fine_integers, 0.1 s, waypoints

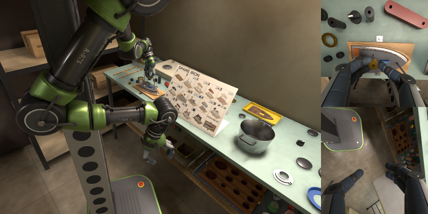R 161 -216 152, 31 1 -95, 95 4 31, 49, tips 0 -34 146, 12 32 147, -12 32 147. L 336 571 106, -1 1 -100, 36 -93 -1, 14, tips 0 16 145, 12 -14 146, -12 -16 146. Base. Camera -28 -694 775, 28 76 -59, 95 -31 4
16100,-21619,15198,20132,20949,3276,4927,0,-3392,14581,1152,3245,14669,-1151,3246,14669,33602,57071,10591,-30801,-5780,146,1371,0,1578,14483,1152,-1427,14648,-1151,-1580,14641,0,0,0

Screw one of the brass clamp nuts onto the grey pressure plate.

16100,-21571,15126,20133,20947,3287,4953,0,-3419,14585,1152,3282,14674,-1152,3282,14674,33572,57180,10178,-30799,-3043,-456,81,0,731,14191,1152,-741,14425,-1151,-833,14407,58,-6,2
